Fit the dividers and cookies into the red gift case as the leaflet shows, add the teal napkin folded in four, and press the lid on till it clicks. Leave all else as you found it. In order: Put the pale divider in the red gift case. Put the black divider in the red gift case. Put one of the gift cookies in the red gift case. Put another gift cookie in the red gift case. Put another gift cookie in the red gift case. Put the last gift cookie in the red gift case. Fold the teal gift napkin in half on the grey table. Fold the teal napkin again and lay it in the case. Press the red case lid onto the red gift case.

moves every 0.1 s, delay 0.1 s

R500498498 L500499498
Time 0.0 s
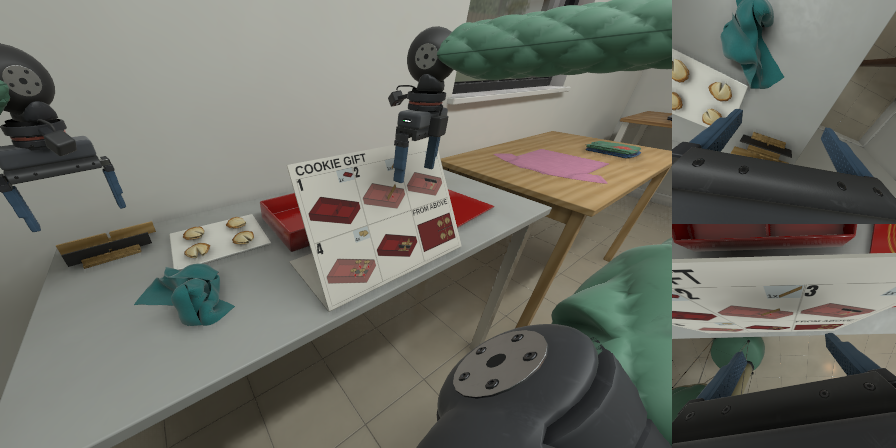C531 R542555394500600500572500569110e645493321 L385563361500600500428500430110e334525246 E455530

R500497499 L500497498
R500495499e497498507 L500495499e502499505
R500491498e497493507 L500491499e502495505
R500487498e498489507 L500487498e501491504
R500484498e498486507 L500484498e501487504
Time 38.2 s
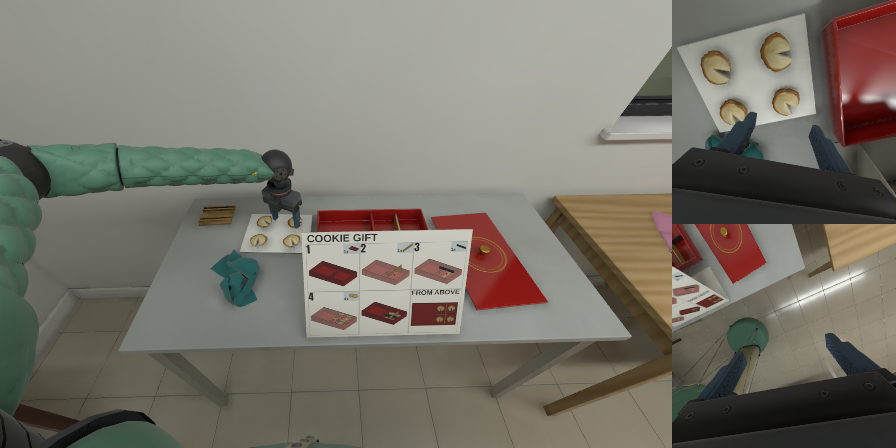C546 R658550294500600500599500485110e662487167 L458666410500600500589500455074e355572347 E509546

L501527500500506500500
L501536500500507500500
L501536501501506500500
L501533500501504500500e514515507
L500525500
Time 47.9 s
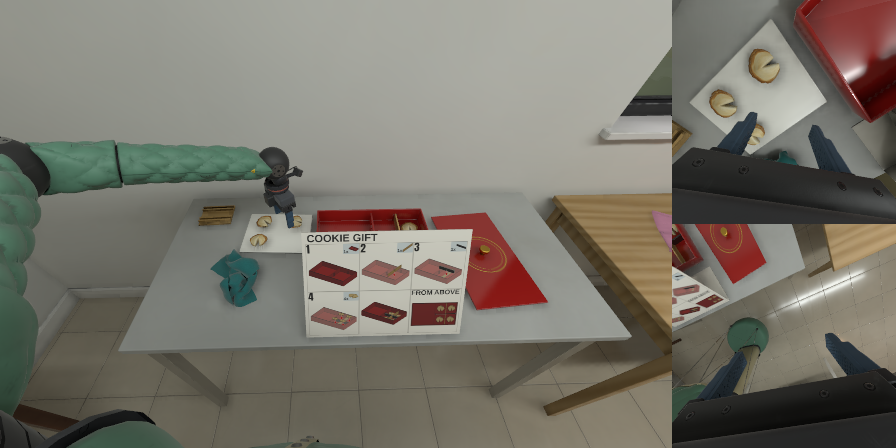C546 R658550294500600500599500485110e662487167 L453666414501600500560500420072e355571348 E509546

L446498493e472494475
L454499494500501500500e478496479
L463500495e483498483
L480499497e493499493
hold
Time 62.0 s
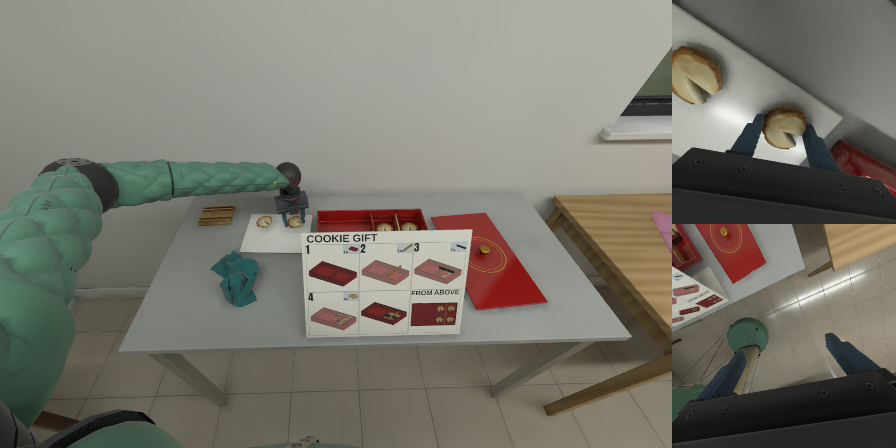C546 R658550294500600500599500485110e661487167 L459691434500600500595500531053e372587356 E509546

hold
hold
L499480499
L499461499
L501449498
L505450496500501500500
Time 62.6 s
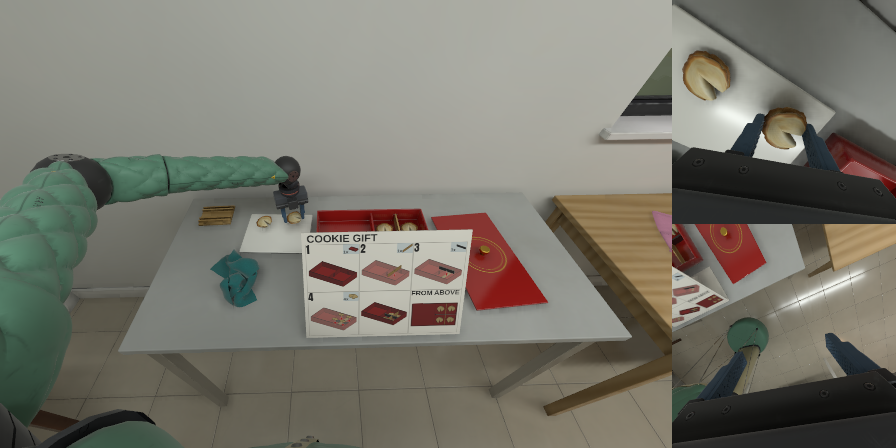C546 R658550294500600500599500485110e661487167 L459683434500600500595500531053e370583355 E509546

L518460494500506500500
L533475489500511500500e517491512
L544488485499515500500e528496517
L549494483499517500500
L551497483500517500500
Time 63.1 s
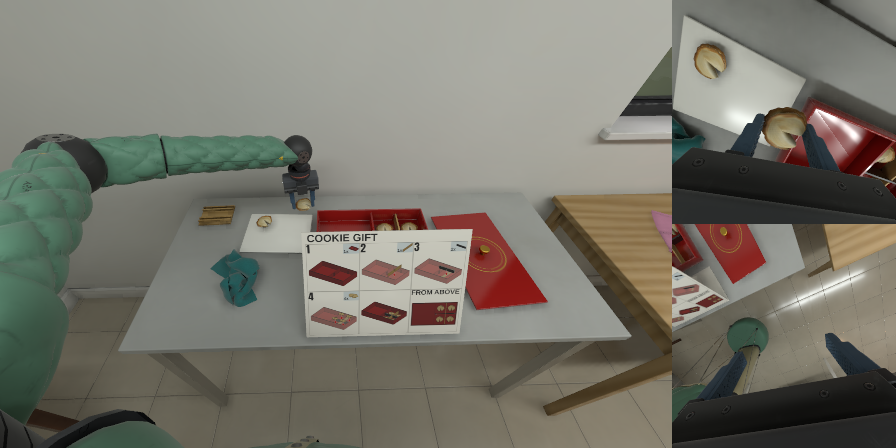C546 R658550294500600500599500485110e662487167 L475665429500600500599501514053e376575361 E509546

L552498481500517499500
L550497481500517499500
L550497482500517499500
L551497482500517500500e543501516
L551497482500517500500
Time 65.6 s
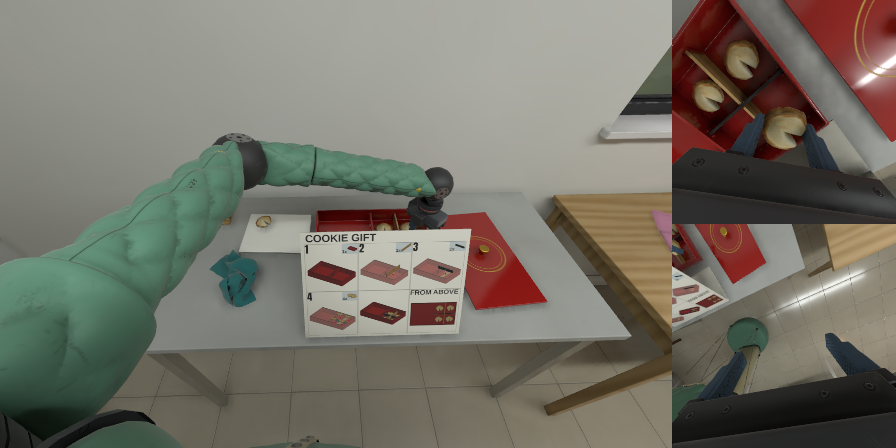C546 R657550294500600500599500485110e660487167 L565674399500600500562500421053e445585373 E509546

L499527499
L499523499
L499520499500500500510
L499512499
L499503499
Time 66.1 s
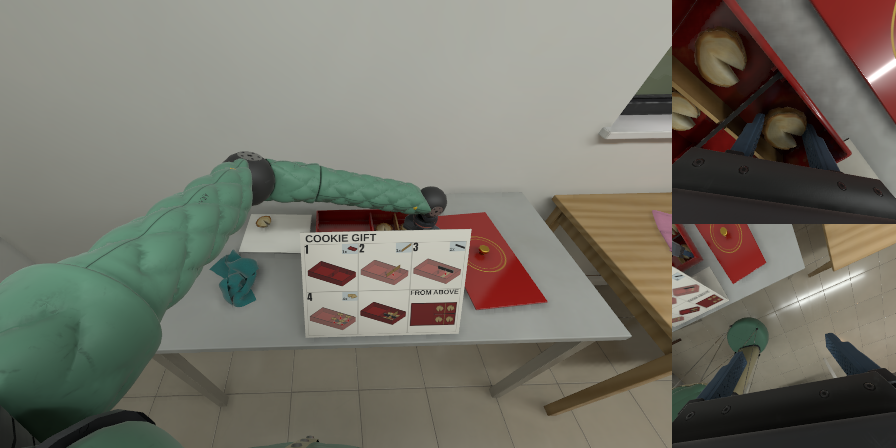C546 R656550294500600500599500485110e660487167 L565690399500600500562500421053e448593371 E509546

hold
hold
hold
L499479499
L499459499
L496447500
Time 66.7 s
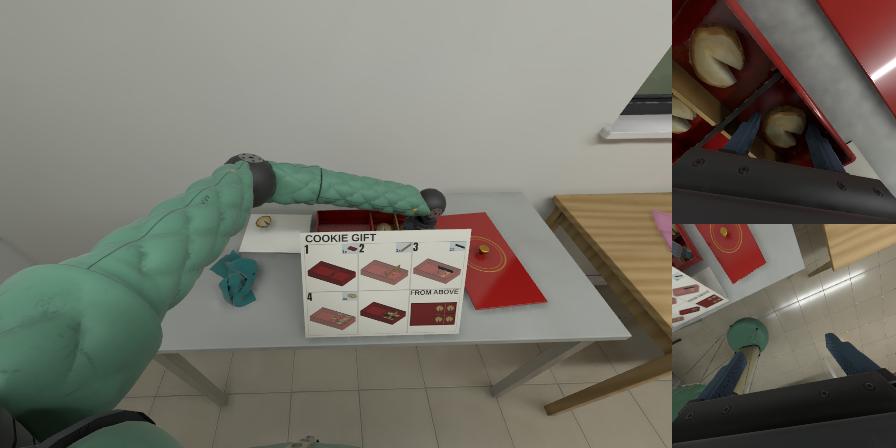C546 R656550294500600500599500485110e660487167 L565688399500600500562500421063e448592371 E509546

L489450501
L472459507500496500500
L457477510500492500503e465486503
L447489513500490500500e460491501
L444496513499490500500
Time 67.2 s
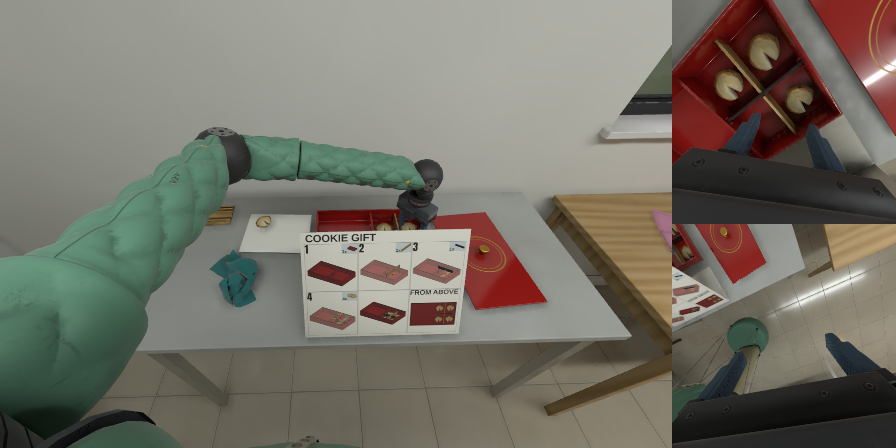C546 R656550294500600500599500485110e660487167 L555667402500600501566500425066e434580375 E509546

L445500512499490500500
L445499513500490500500
L445498512500490500500
L446498512500490500500
L445499513500490500500
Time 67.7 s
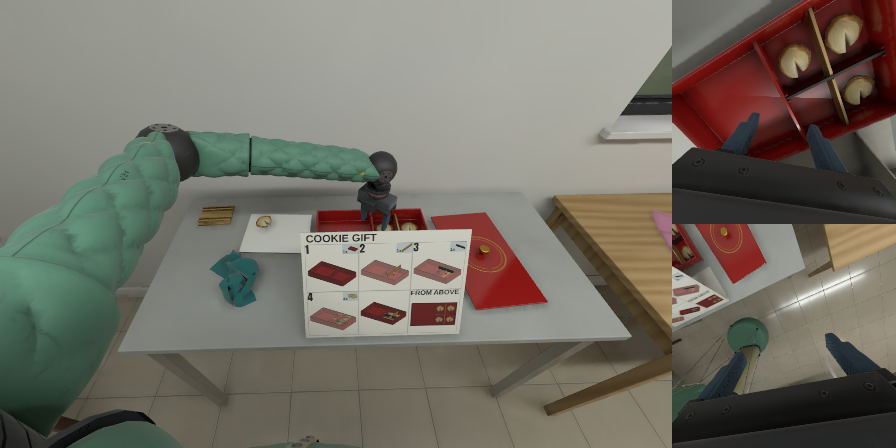C546 R657550294500600500599500485110e661487167 L526666409500600500579500439066e409578372 E509546

L444499513500490500503e464496490
L444499513499490500500
L446498513500491500500
L445499512500491500500
L445498512500490500500
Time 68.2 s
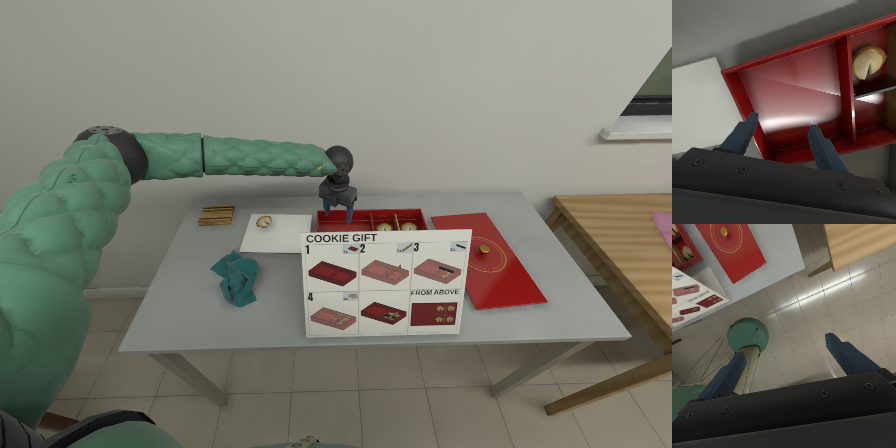C546 R657550294500600500599500485110e661487167 L494666417501600500590500456069e382575363 E509546

L446498512500490500500
L444499513500490501503e473497486
L444499513500490501500e474495486
L446498513500490500500e475497485
L444498513500490500500e475497484
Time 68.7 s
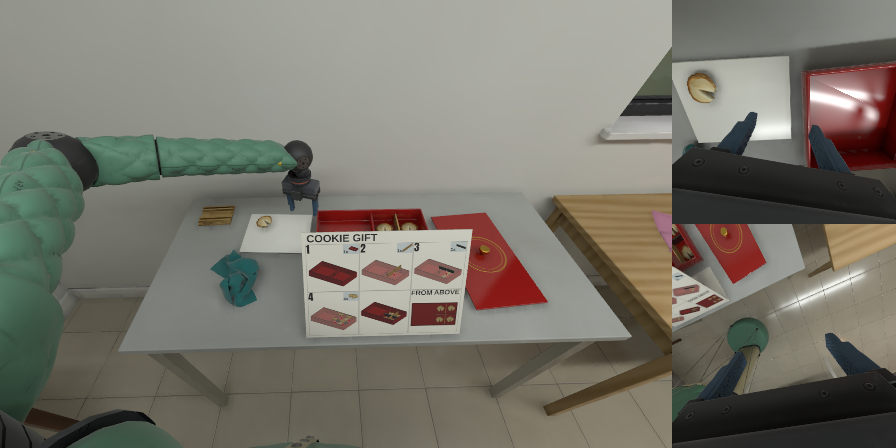C546 R658550294500600500599500485110e661487167 L468666424500600500596500471072e368573356 E509546

L445499513500491500500
L444499513500490500500
L447498512500490500500
L454499510500492500500
L463499508500494500500
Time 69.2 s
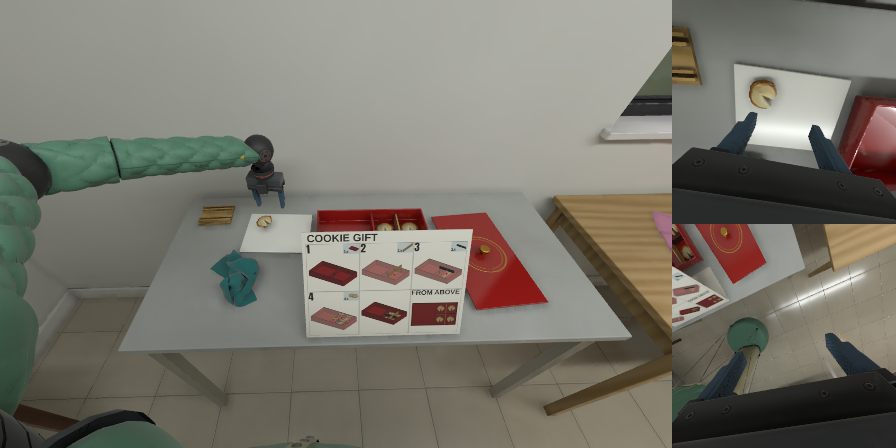C546 R658550294500600500599500485110e662487167 L439665431500600500599500490072e353572346 E509546

L479499504
L492499501
hold
hold
L501512500500501500500
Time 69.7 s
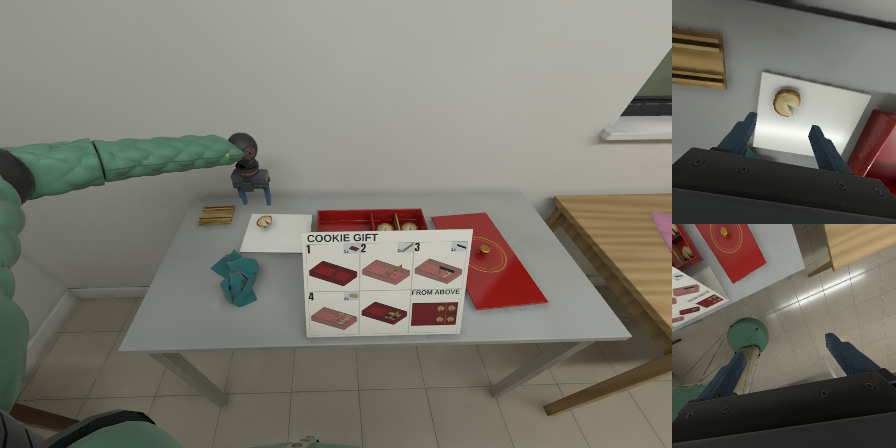C546 R658550294500600500599500485110e662487167 L429666434500600500600500495072e350572343 E509546

L502526500500502500500e513511509
L502536500500503501500e515513510
L501535501501504501500
L501533500
L500525500
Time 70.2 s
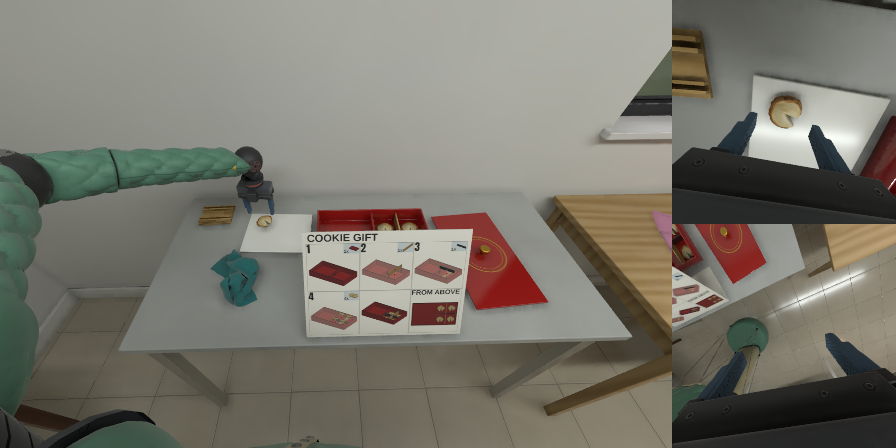C546 R658549295500600500599500485110e662487167 L431679434499600500600501490072e354576346 E509546

L500521499
L499518498
L499509499
hold
hold
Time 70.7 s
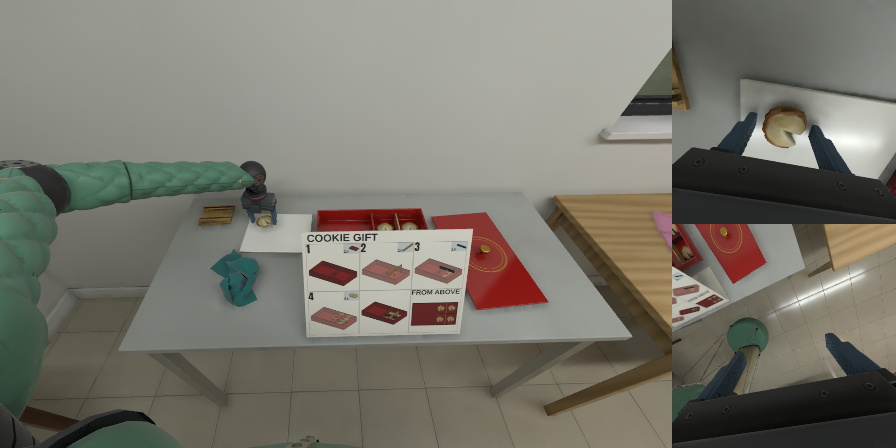C546 R658549294500600500599500485110e662487167 L431690434499600500599501490072e357582347 E509546

L499499499500500499497
hold
L499499499500500500497
hold
L499499499500500500497
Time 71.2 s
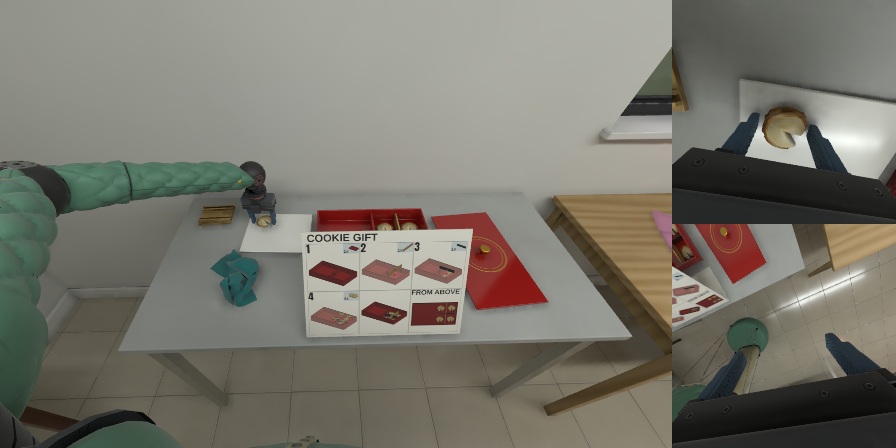C546 R658549294500600500599500485110e662487167 L431690435500600500599500490066e357582346 E509546

hold
L499498499500500500497
hold
L499499499500500500497
hold
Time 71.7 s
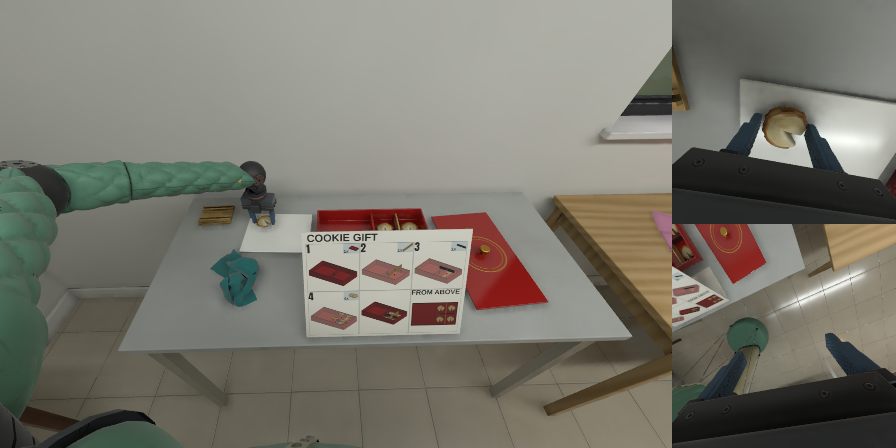C546 R658549294500600500599500485110e662487167 L431690434499600500599501490060e357582346 E509546

L499499499500500500497
hold
L499499500500500500497
hold
L500499499500500500497
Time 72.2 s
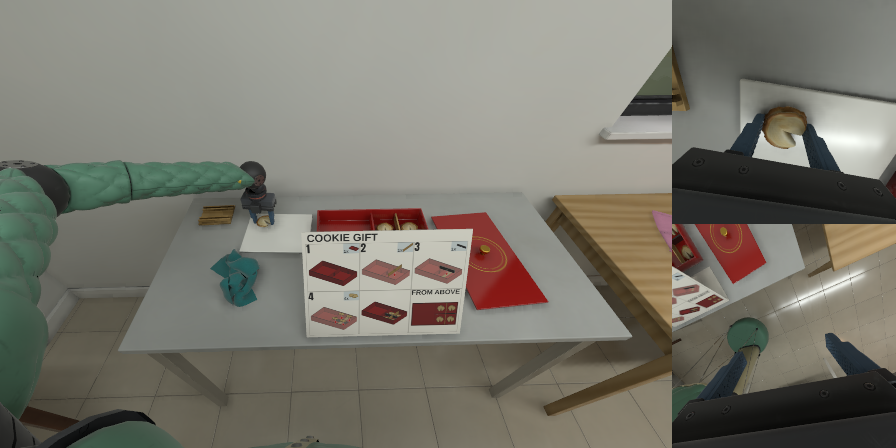C546 R658549294500600500599500485110e662487167 L431690435499600500599501490054e357582347 E509546

L500498499500500499497
L499498499501500499497
L498499499
L499499499500500500497
L499496499
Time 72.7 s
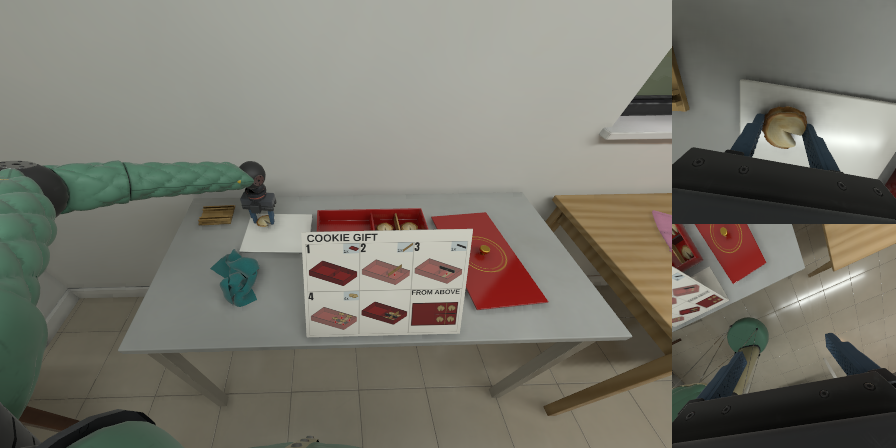C546 R658549294500600500599500485110e662487167 L431690435500600501599500490054e356582346 E509546

L499480499
L500461499
L502449498
L508448497500501500500e498477503
L523460492500505500500e507483509
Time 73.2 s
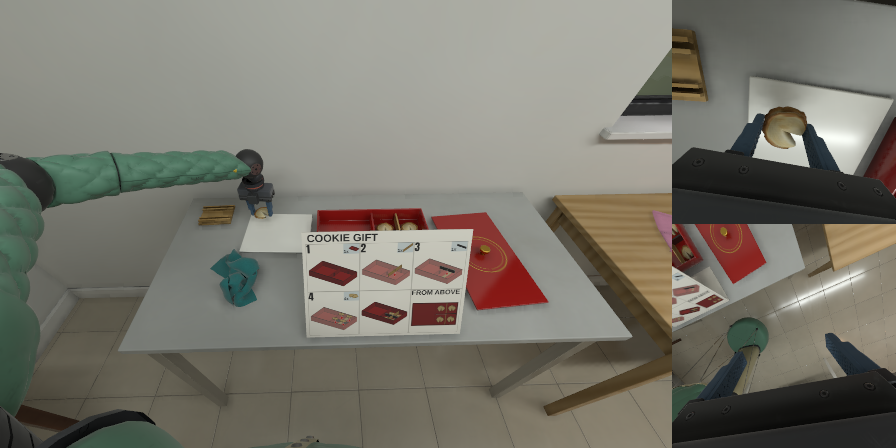C546 R658549294500600500599500485110e662487167 L431677434500600500599500490054e353576345 E509546

L541476486499509500500
L552490482499511500500
L553495483500511500500
L554497483500511500500
L552497482500511500500e530503520
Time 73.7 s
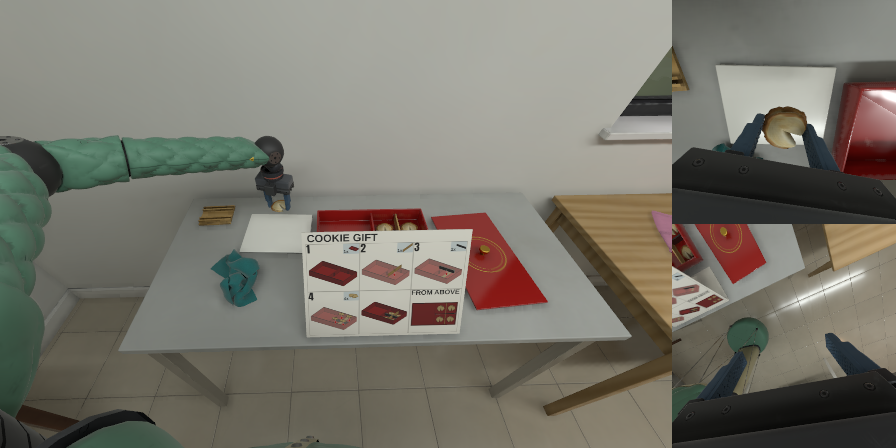C546 R658550295500600500599500485110e662487168 L452665428500600500597500475054e359572351 E509546

L552497481500511500500e532503520
L553497481500511499500e534504520
L552497483500511499500
L552498483500511500500
L553498482500511500500
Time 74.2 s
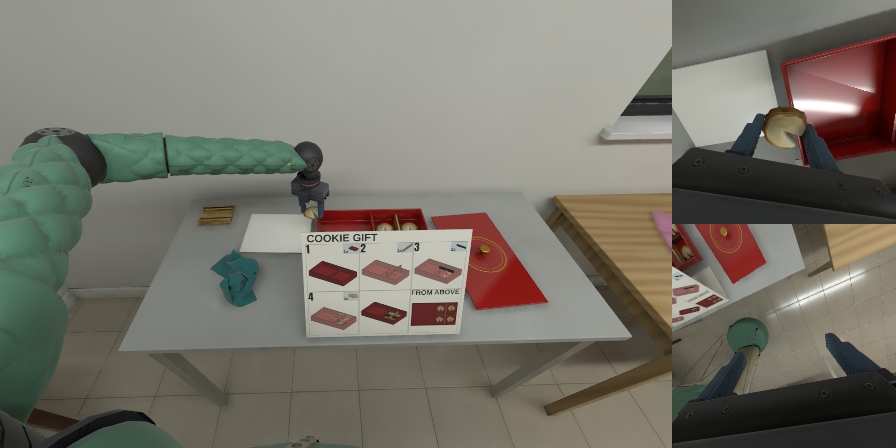C546 R658550294500600500599500485110e661487167 L481664418500600500589500455054e374573360 E509546

L554498482500511499500
L553497482500511499500e543503517
L553497481500511500500
L552496482500511500500
L552498482500511499500
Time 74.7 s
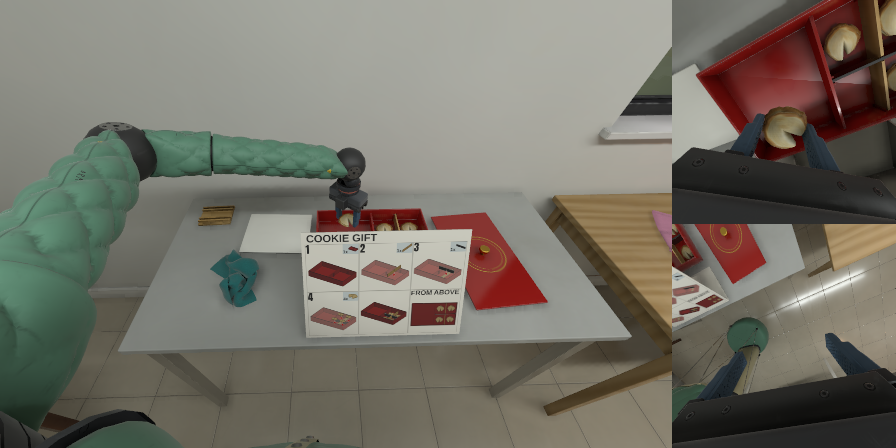C546 R657550294500600500599500485110e661487167 L510664409500600500578500438054e395575369 E509546

L553497482500511499500
L550497483500510500500
L544497485500509500500
L534498488500508499500e535502505
L518498493
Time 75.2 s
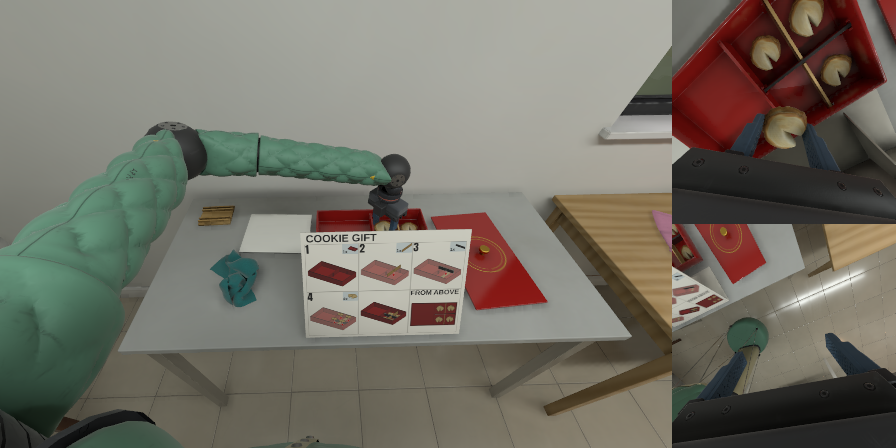C546 R657550294500600500599500485110e660487167 L537663400500600500565500424054e417577374 E509546

hold
hold
hold
L499516499
L501533500501500501500
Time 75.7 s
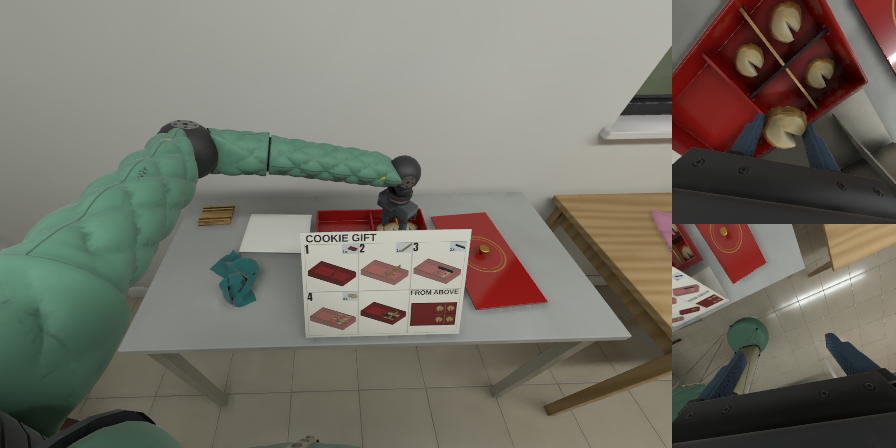C546 R657550294500600500599500485110e661487167 L542663398501600500562499421054e422578374 E509546

L501540500
L500535500
L499531499
L498527498
L498523499
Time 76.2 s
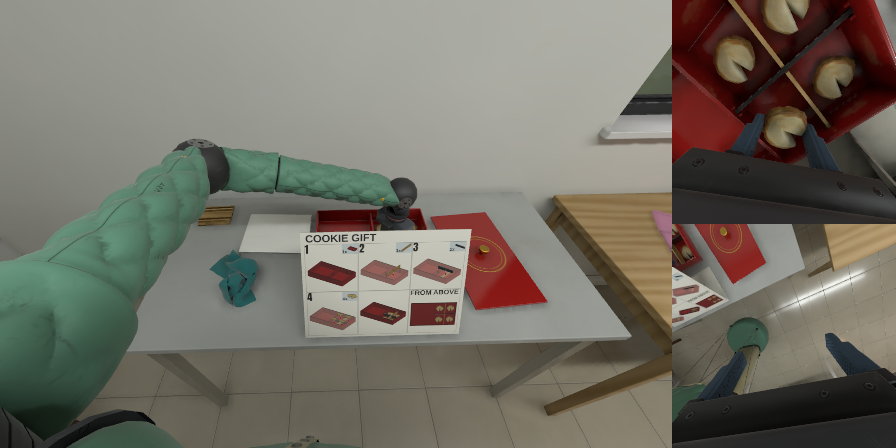C546 R657550294500600500599500485110e660487167 L542682398499600500562500421054e425587372 E509546

L498521499500500500510
L499512500
L500503500
L500499499
hold
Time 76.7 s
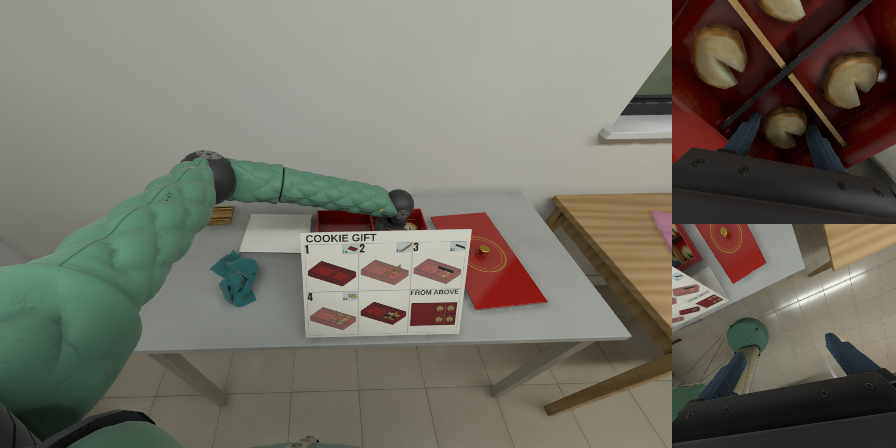C546 R657550294500600500599500485110e660487167 L542691399499600500562501421064e427592371 E509546

hold
hold
L499480499
L499461499
L497449500e494474506
L492451498e491474505
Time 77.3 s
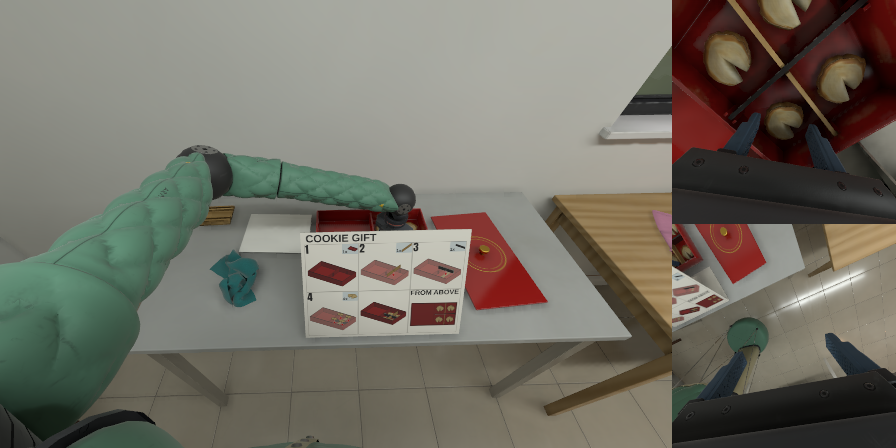C546 R657550294500600500599500485110e660487167 L543683398500600500562501421064e425588372 E509546

L478457499e479478502
L464466498e469482499
L452477499e459486495
L447485498e456490492
L447489498e457492490
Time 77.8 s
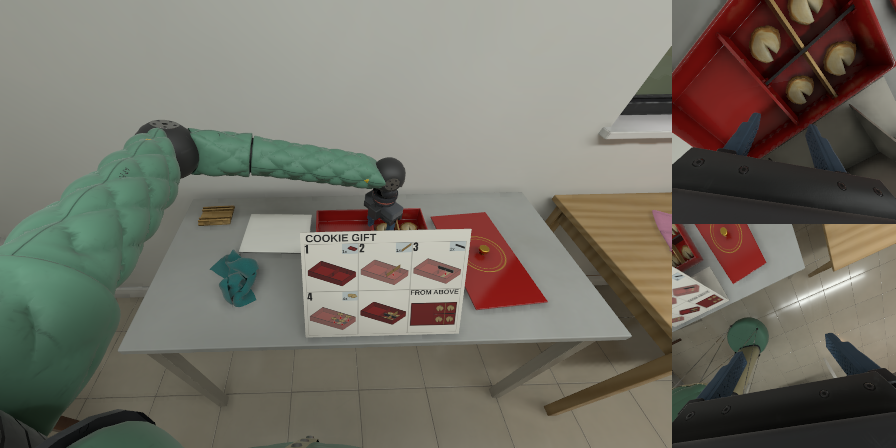C546 R657550294500600500599500485110e660487167 L526663398500600501562501421064e403574371 E509546

L448489497e457493488
L448489497e457492486
L447489498e457492484
L447488498e457491482
L447489497e457491480
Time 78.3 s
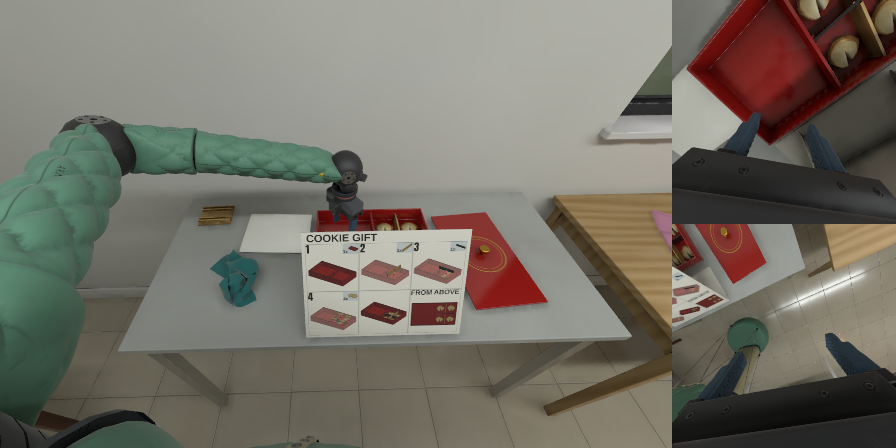C546 R657550294500600500599500485110e661487167 L501658398500600501562501421064e383570365 E509546

L446489498
L447490498
L447489498
L447489498
L448489498e464491473
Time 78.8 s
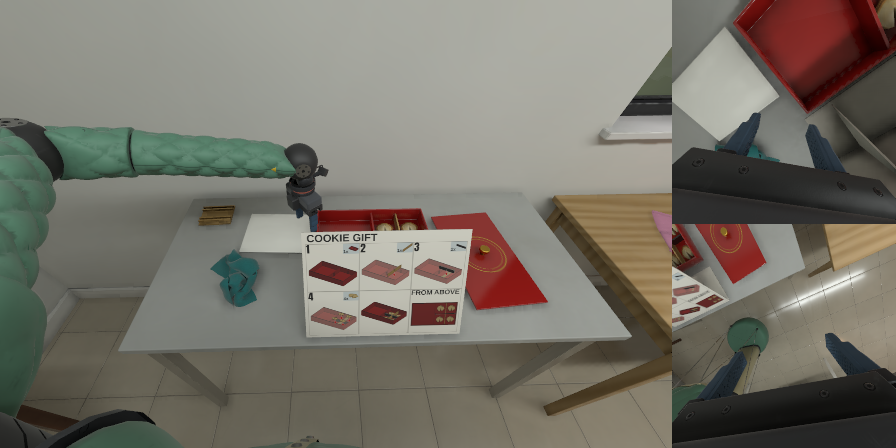C546 R657550294500600500599500485110e661487167 L473652397500600500562501421064e359565352 E509546

L448489497e466491472
L446489497e465491469
L449490498e470493471
L457491498e477495476
L467493498
